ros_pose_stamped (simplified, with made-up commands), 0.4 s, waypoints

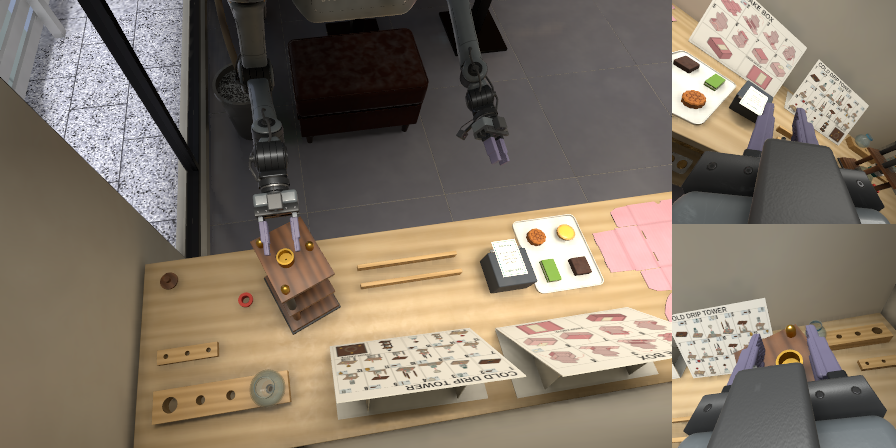R 579 -250 388, 96 0 -30, 0 -100 0, 54. L 341 383 251, 99 2 -13, 7 -89 45, 26. Base. Camera 901 -183 1164, -42 7 -90, 15 99 0
right_pose: {position: {x: 0.5795, y: -0.2497, z: 0.3878}, orientation: {x: -0.805, y: 0.001, z: -0.593, w: 0.001}}
right_gripper: {position: 0.0544}
left_pose: {position: {x: 0.3411, y: 0.3825, z: 0.2506}, orientation: {x: 0.730, y: 0.179, z: 0.643, w: 0.147}}
left_gripper: {position: 0.0260}
base: {forward: 0.0000, left: 0.0000, turn_left: 0.000}

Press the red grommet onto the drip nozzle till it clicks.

right_pose: {position: {x: 0.5790, y: -0.2499, z: 0.3941}, orientation: {x: -0.810, y: 0.001, z: -0.587, w: -0.002}}
left_pose: {position: {x: 0.3409, y: 0.3824, z: 0.2509}, orientation: {x: 0.730, y: 0.179, z: 0.643, w: 0.147}}
base: {forward: -0.0005, left: 0.0006, turn_left: 0.000}
